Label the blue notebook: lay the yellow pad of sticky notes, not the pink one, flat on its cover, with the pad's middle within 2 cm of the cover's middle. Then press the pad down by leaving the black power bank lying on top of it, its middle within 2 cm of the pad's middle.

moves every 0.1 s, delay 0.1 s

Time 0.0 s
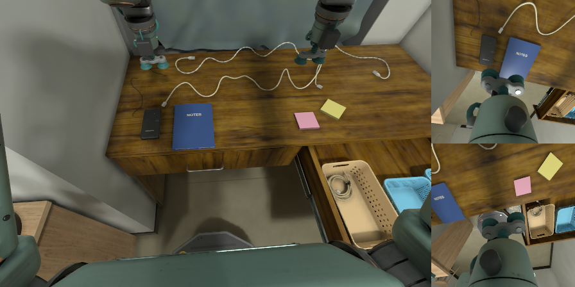C558 R562582366500600501600500508040e564498291 L455591372500600500600500509040e442510296

hold
R509506503 L495500498500497500500
R522515507 L487499496500494500500
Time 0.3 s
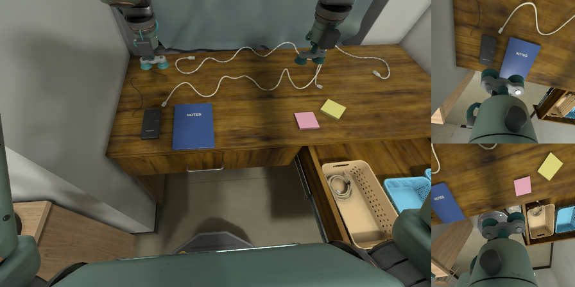C558 R562582367500600501600500508040e564498291 L455591372500600500600500509040e442510296

R534523511 L482499495500492500500
R540526514 L480499495500491500500
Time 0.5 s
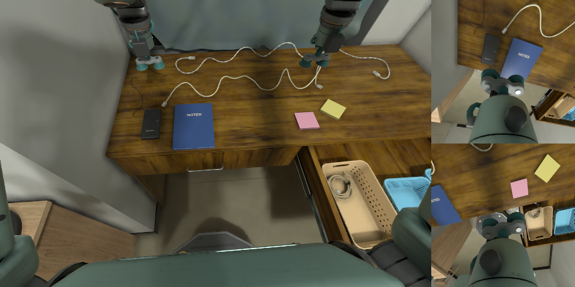C558 R569586369500600501600500508040e566499294 L451590371500600500599500515040e440509295

R542528514 L479499495500490500500
R543528514 L478499493500490500500
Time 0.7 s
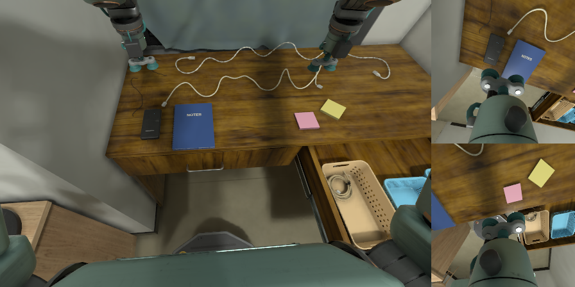C558 R578592372500600500600500508040e569503298 L447590370500600501598500522040e437508294

R543528514 L477499493500491500500
R543528514 L478499494500491500500
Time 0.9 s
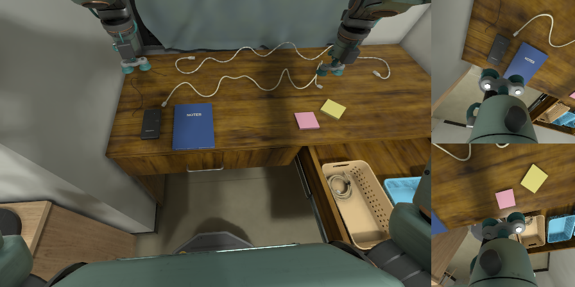C558 R587598375499600500600501508040e573508303 L442590368500600501596500529040e434507293

R542529514 L479499494499491500500
R542529514 L479499494499491500500
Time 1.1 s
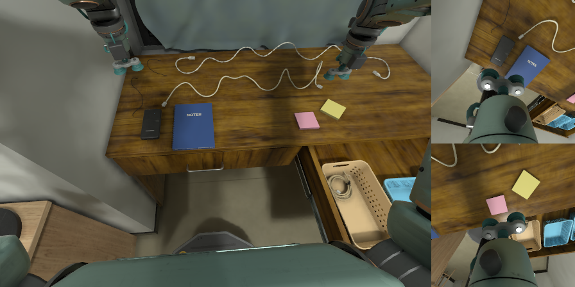C558 R597605378499600500600500508040e578514308 L437590367500600501593499536040e431506292

R540531513 L480500494500491500500
R536534511500501500500 L481499495500491500500
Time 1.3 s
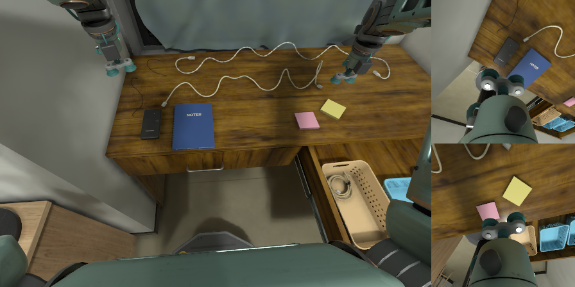C558 R606612382500600500600500508040e583521312 L432590365500600500590500543040e428506291

R527535508 L486499496500493501500
R515535505
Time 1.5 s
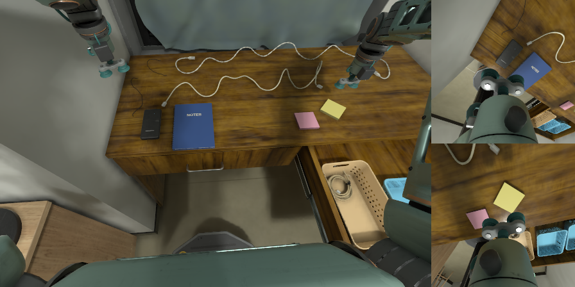C558 R614619384499600500600501508040e588529316 L428590364500600500587500549040e425505290

R505524502
R501509500
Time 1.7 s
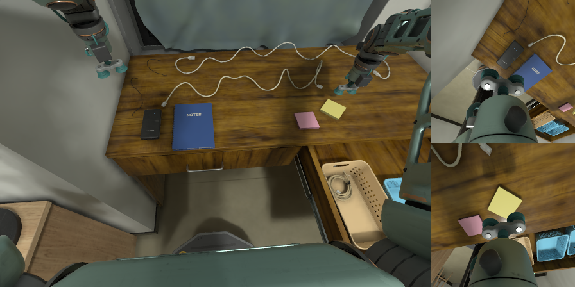C558 R616627385499600499600501507040e590535318 L428590364500600500587500550040e425505289

hold
R499499500
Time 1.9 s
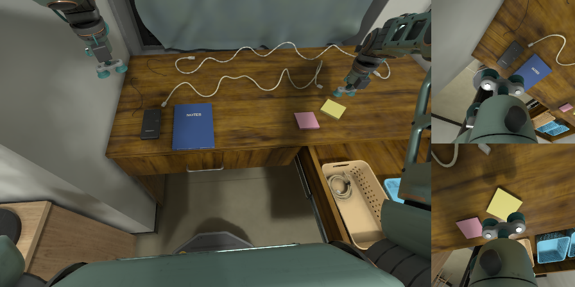C558 R617628385500600500600500508040e590537319 L428590364500600500587500550040e425505289

hold
R500501500
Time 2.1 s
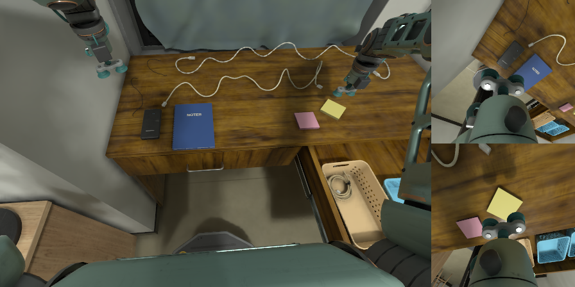C558 R616628385500600500600500508040e590537319 L428590364500600500587500550040e425505289

R500509500
R501522500
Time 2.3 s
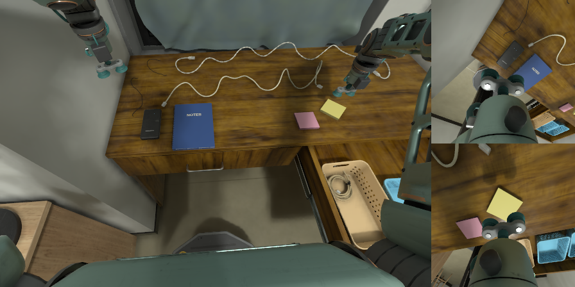C558 R616628385500600500600500508040e590537319 L428590364500600500587500550040e425505289

R501530500
R501531499
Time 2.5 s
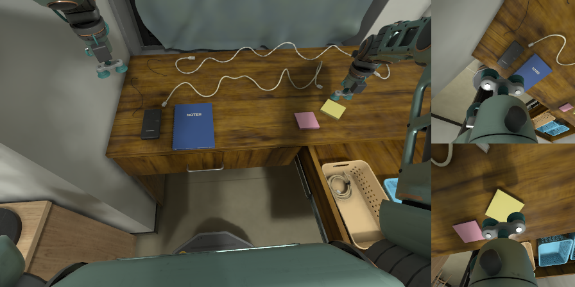C558 R617634385500600500600500508040e591540320 L428590364500600500587500550040e425505290

R501527500
R500522500500499500460
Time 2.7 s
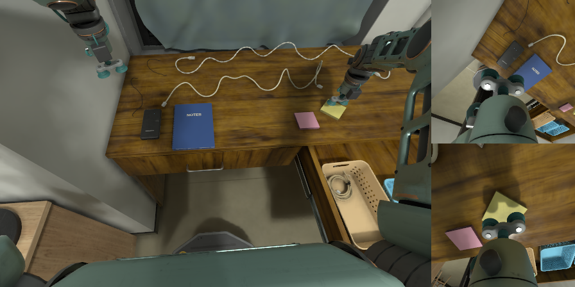C558 R617641385500600500600500508040e591544321 L428590364500600500587500550040e425505289

R500517499
R500513499
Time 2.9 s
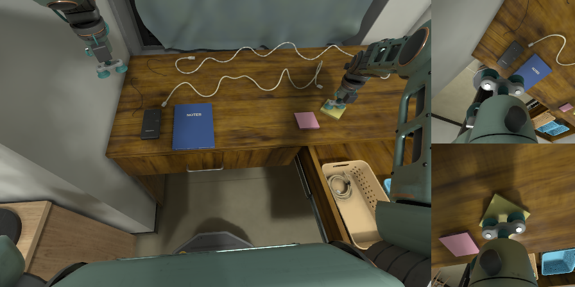C558 R617646385500600499600500508040e592548323 L428590364500600500587500550040e425505289

R500508500
hold
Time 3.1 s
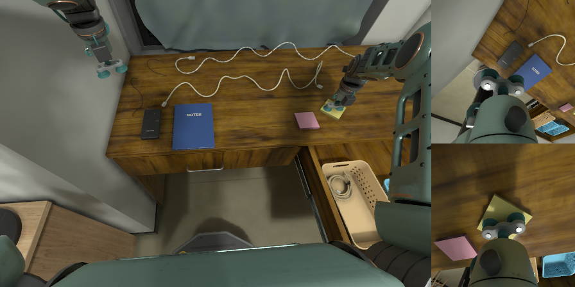C558 R617648385500600500600500508000e592550323 L428590364500600500587500550040e425505289

hold
hold
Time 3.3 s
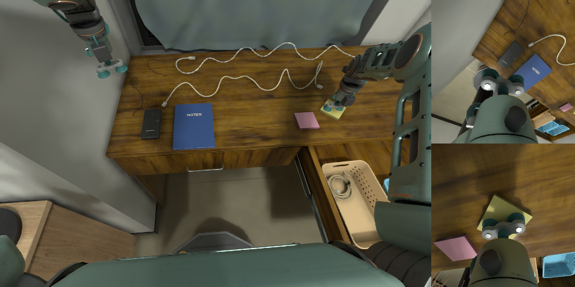C558 R617648385500600500600500508000e592551324 L428590364500600500587500550040e425505290

Re503500498
Re509502497
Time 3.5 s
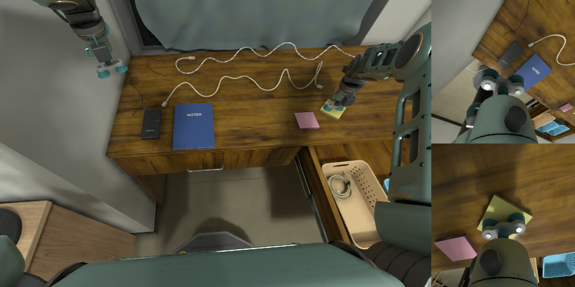C558 R617648385500600500600500508000e592551324 L428590364500600500587500550040e425505290

Re511502495
Re511504496
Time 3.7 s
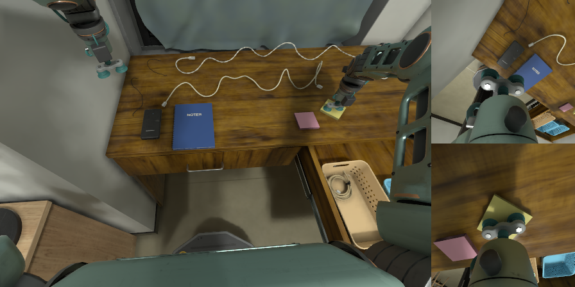C558 R617648385500600500600500509000e594551323 L428590364500600500587500550040e425505290

Re512507496
Re512510497
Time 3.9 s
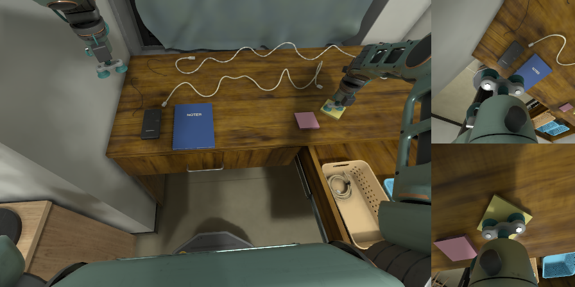C558 R617648385500600500600500509000e596552322 L428590364500600500587500550040e425505290

R500502500e511510497
R500501500e509510498
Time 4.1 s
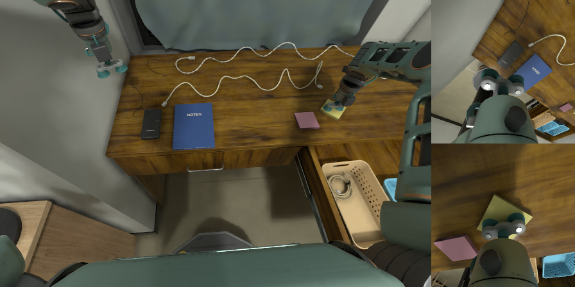C558 R617648385500600500600500509000e599553321 L428590364500600500587500550040e425505290

R500492499e505501498
R499480499
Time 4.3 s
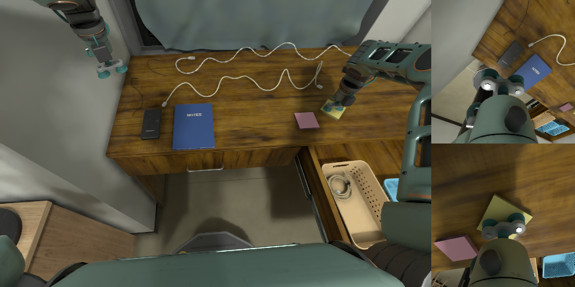C558 R617648385500600500600500508000e601556321 L428590364500600500587500550040e425505289

R490469499500497500500
R478464497500494500500
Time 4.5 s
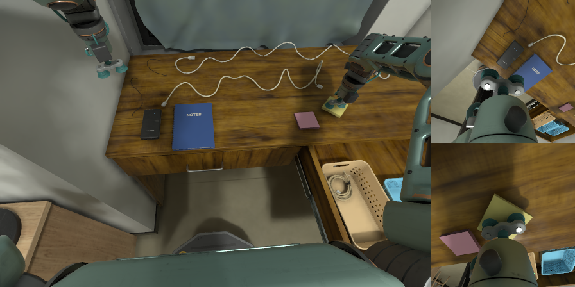C558 R616642385500600500600500509000e601553319 L428590364500600500587500550040e425505289

R465471495500493500500
R455483494499492500500
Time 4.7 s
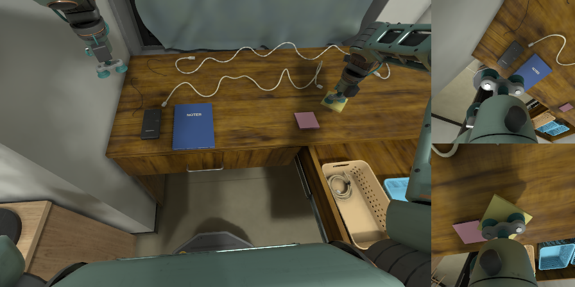C558 R610634384500600501599500514000e601546318 L428590364500600500587500550040e425505290

R451493493499492500500
R449499493500493500500
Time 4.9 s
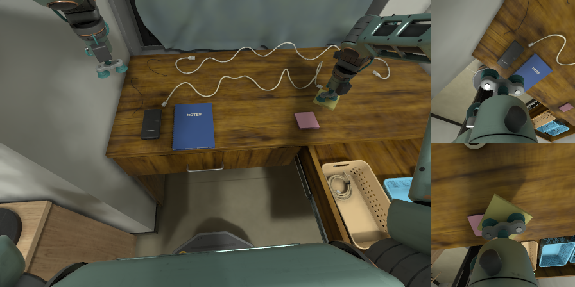C558 R600632383500600500598500520000e598540317 L428590364500600500587500550040e425505290

R448500493500493500500
R449499493500492501500
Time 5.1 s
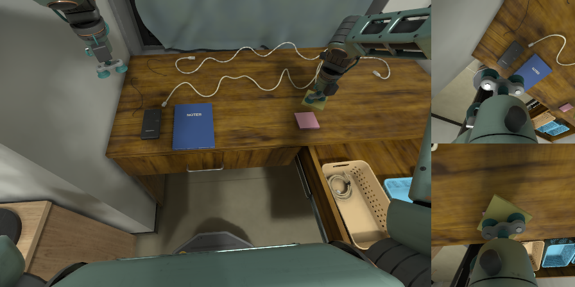C558 R588632381501600500597499525000e595537317 L428590364500600500587500550040e425505289

R449499493499492501500
R449500493499492500500e481497505
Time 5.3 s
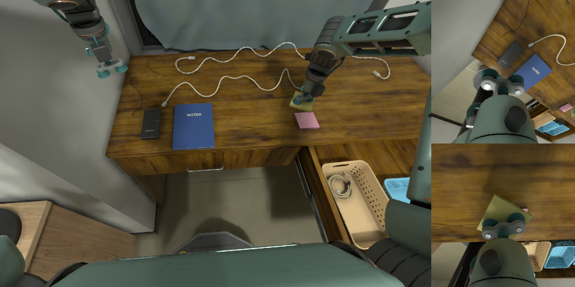C558 R577631379500600500595500532000e591535318 L428590364500600500587500550040e425505289

R448501492500492500500
R449500492500492501500
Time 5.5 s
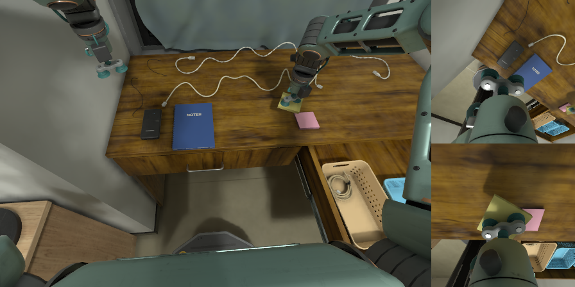C558 R565632377501600500593499537000e586534319 L428590364500600500587500550040e425505289

R449499493500493501500
R448500493500493500500
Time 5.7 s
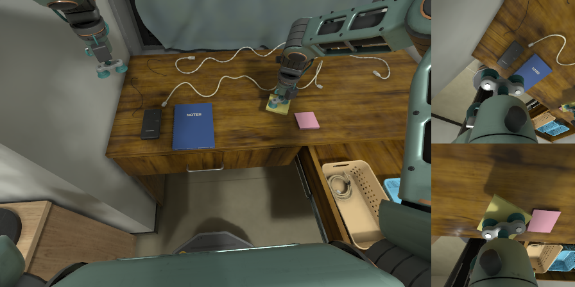C558 R553632375500600500590500543000e581534320 L428590364500600500587500550040e425505289

R448500493500492500500
R449500493500492501500
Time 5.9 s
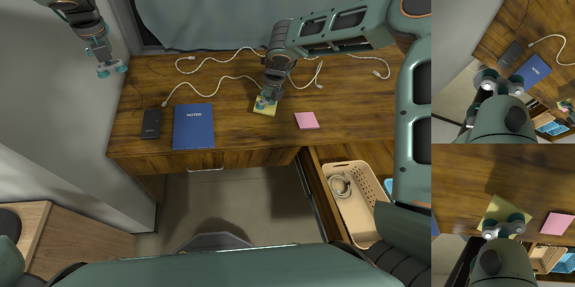C558 R542632374501600500588499548000e574533322 L428590364500600500587500550040e425505289

R449500492500492501500
R449500492500493500500
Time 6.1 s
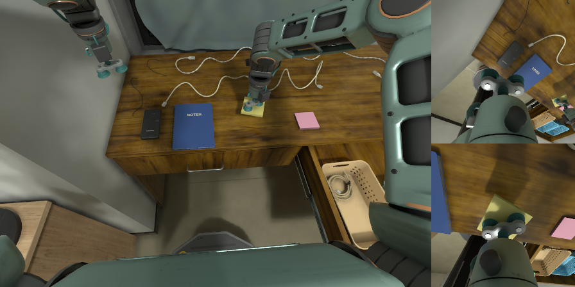C558 R530632372500600500585500553000e567533322 L428590364500600500587500550040e425505289

R449500493500493500500
R449500493500492501500e466507501
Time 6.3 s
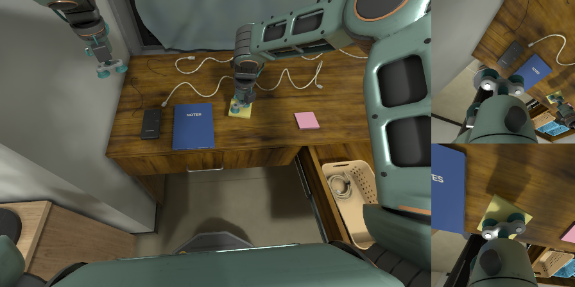C558 R518632370500600500582500558000e559534323 L428590364500600500587500550040e425505289

R449500493500492501500e466508500
R449500492500492500500e462508497
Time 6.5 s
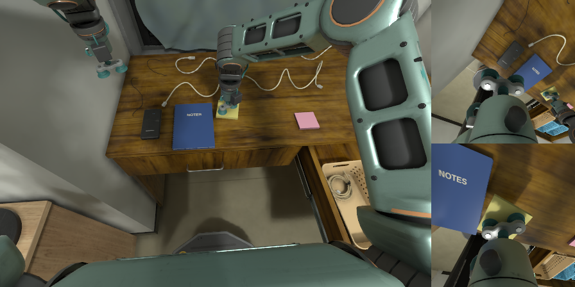C558 R507632369500600500578500563000e551535323 L428590364500600500587500550040e425505289

R449499492500493500500e462510496 L500500500
R449500493500493500500e463514495
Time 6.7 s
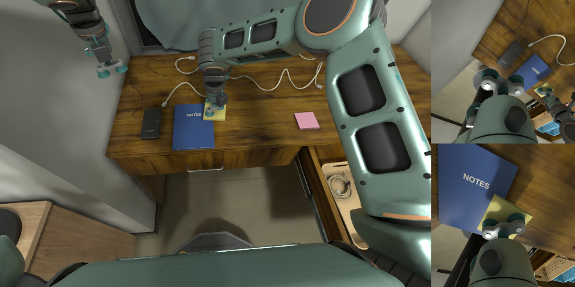C558 R495632367500600500574500568000e542537322 L428590364500600500587500550040e425505289

R456500494500492501500e466511493
R465500495500492501500e471508492
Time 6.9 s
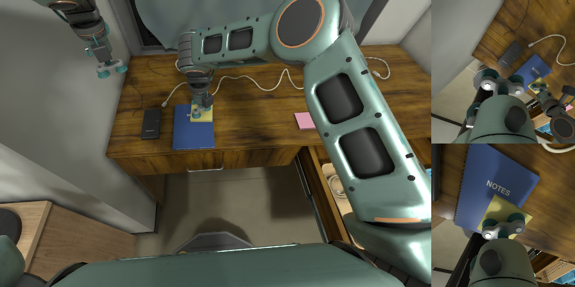C558 R485632365500600500570500572000e534540321 L428590364500600500587500550040e425505289

R479500496500495500500
R493500498
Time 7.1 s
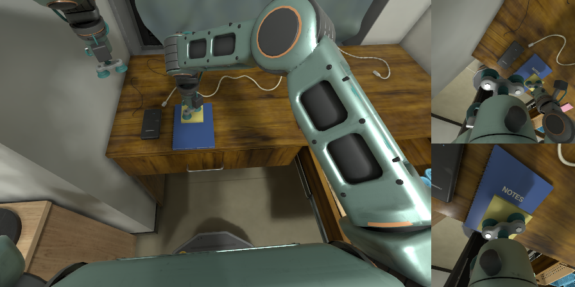C558 R478632364500600500566500575000e527542319 L428590364500600500587500550040e425505289

hold
hold
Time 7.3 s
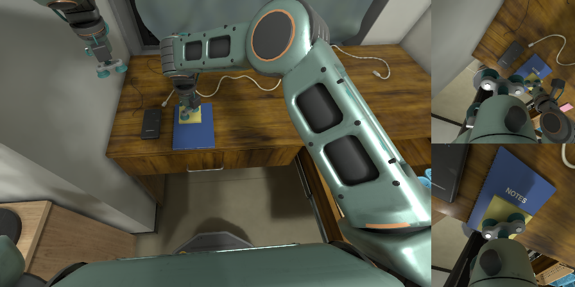C558 R477632364500600500565500576000e525542318 L428590364500600500587500550040e425505289

hold
hold
